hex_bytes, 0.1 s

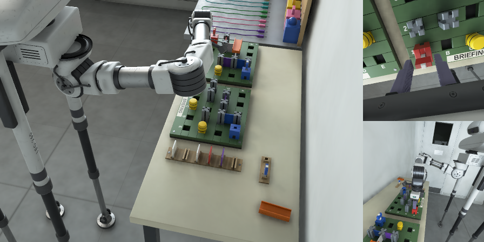R 70 892 1210, 0 100 0, -23 0 -97, 39. Base. Camera 1807, 0 69 73, 100 0 0

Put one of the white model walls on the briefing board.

8078827888007FF8ABA58800800800
